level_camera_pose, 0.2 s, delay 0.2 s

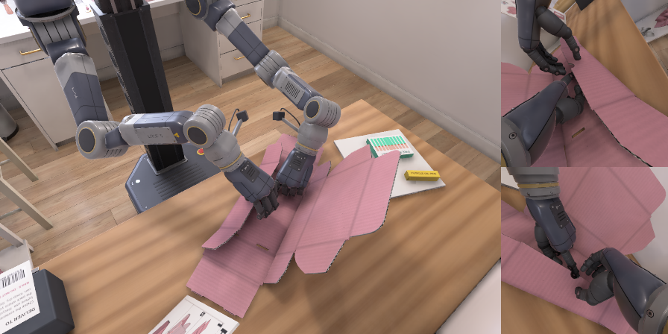R 30 597 384, 2 100 -1, 88 -2 -48, 34, tips 14 23 124, 21 72 125, 4 72 125, -13 72 122, -28 74 109. L 109 657 454, 0 100 -1, 54 0 84, 0, tips 32 -88 85, 29 -146 94, 6 -41 63, -10 -38 58, -22 -38 55. Base. Camera 639, 2 77 63, 100 -2 0
R508649346502600499588498452034t500500500i500500500m500500500r500500500l500500500 L527664363500600499554500584000t500500500i500500500m500500500r500500500l500500500 B500500500

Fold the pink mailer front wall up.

R506649346503600499589497454023t502511498m500499500 L527666364501600502555497584000t497507502i500510511m498500503l501500500
